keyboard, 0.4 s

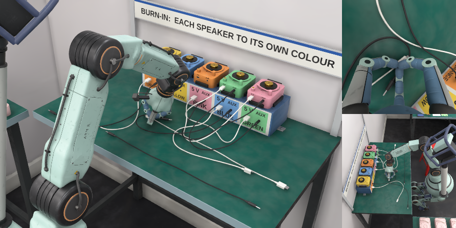R -66 825 1242, -33 90 29, 25 -21 95, 2, tips 0 -10 131, 6 3 130, -9 6 131. Base. Camera 828, 0 54 84, 100 -1 0

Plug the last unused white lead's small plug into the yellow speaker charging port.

> d1 r13 x2 thumb 0 1 -1 index -2 -1 -1 middle 2 -1 -1
